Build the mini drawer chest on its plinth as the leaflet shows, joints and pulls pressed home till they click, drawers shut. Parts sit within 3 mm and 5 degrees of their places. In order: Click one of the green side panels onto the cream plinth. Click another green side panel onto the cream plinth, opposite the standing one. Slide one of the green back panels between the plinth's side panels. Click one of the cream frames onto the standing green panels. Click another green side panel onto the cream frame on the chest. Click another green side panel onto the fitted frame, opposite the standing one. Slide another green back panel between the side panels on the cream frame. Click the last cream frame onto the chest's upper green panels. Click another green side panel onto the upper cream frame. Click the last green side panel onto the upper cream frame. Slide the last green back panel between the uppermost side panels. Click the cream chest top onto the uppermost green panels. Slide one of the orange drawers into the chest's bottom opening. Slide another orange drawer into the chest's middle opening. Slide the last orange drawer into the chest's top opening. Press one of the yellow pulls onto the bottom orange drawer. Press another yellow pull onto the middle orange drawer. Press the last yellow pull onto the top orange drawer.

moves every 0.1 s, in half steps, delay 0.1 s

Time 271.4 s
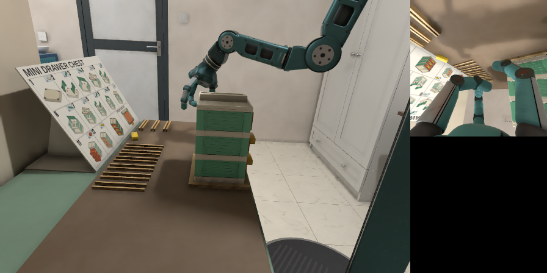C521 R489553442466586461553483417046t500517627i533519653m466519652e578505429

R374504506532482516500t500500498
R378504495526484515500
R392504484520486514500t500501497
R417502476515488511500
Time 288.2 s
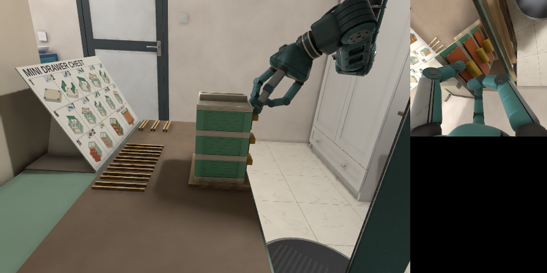C521 R536536392455589495545518412043t500462654i488493630m467519655e606507431

R523486500m499501499
R513492501
hold
hold
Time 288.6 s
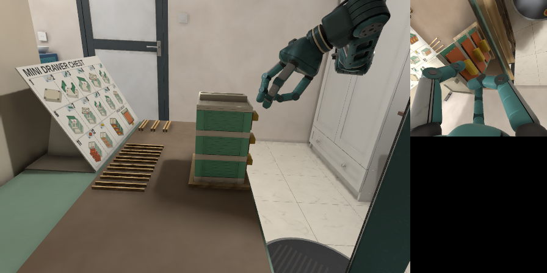C521 R541533392455589495545518412043t500462654i488493630m467519653e606507432

hold
B496500500
B484500500
B468500499
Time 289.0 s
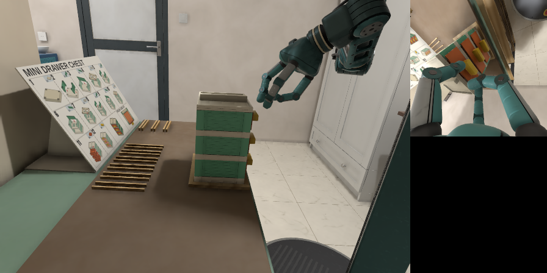C521 R541533391455589495545518412043t500462654i488493630m467519653e607507432

B455500497
B447500497
B445500498
B449500498
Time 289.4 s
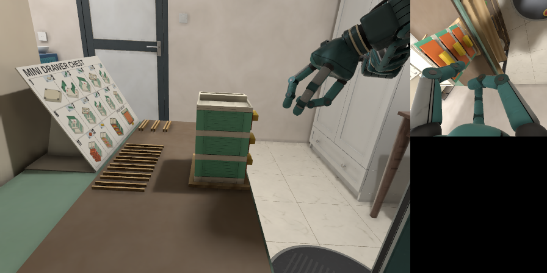C521 R557533378455589495545518412043t500462654i488493630m467519653e620507422

B460500498
B475500499
hold
hold
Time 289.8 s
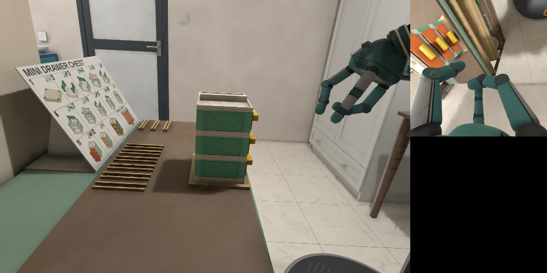C521 R569532369454589496544518412043t500462654i488493630m466519653e633507411

hold
hold
hold
hold
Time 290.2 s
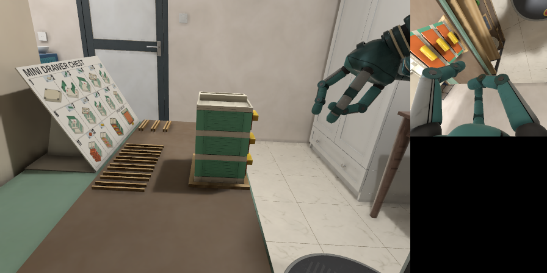C521 R567533370455589495544518412043t500462654i488493630m466519653e633507411

hold
hold
hold
Rt500503499i530517520m503498500
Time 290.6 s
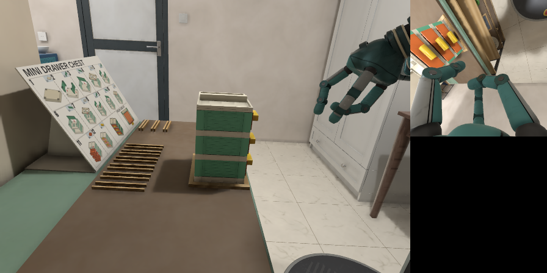C521 R568533370455589495545518412043t500462654i488493630m466519653e633507411

Rt500497499i545526523m498501500
Rt500491499i546527517m493504500
Rt500485499i534519505m488507499
Rt500484500i523513501m485509500
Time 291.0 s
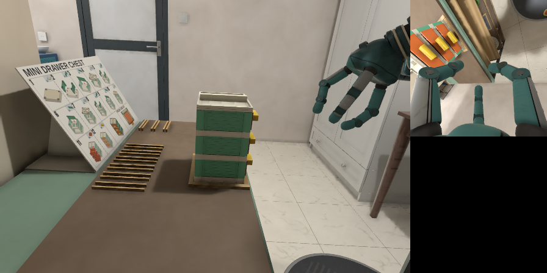C521 R568533370455589495545518412058t500459653i527515652m465520653e633507411

Rt500483500i518511500m484509500
Rt500483500i517510500m484509500
hold
hold
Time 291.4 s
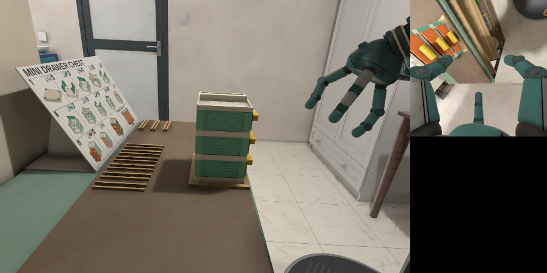C521 R568533370455589495545518412108t500437653i554531653m446531653e633507411

hold
Rt500499500
hold
hold
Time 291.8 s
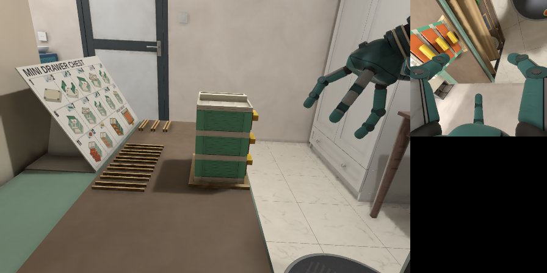C521 R568533370455589495545518412121t500431653i560534653m441534653e633507411

hold
hold
hold
hold
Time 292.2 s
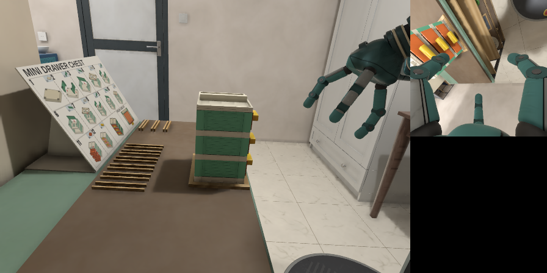C521 R568533370455589495545518412121t500431653i560534653m441534653e633507411

hold
hold
hold
hold
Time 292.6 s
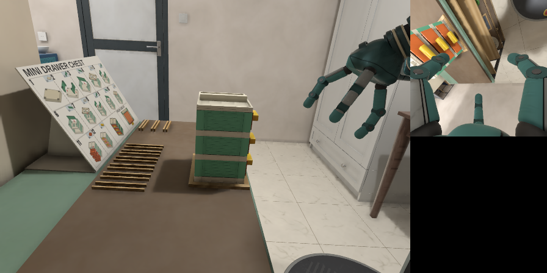C521 R568533370455589495545518412121t500431653i560534653m441534653e633507411

done
